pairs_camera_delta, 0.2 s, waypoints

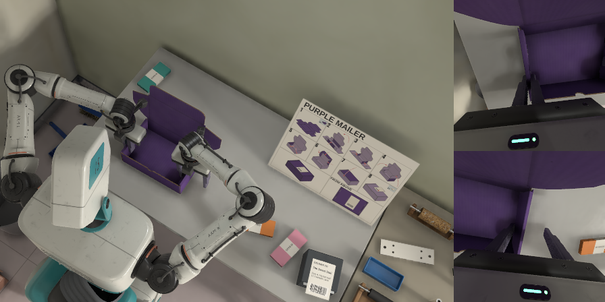R -113 93 1763, -3 44 90, 90 40 -17, 81. L -338 -14 1783, -9 42 90, 87 48 -14, 9. Base. Camera 1686, 9 -41 -91

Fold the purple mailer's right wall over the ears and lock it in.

R: position x=+3 y=-10 z=-6 rotation rx=-2.9 ry=+4.0 rz=-12.6 grip=-1 | L: position x=-2 y=-1 z=+1 rotation rx=+0.2 ry=-0.5 rz=+0.3 grip=-9 | base forward=+0 left=+0 turn_left=+0.0
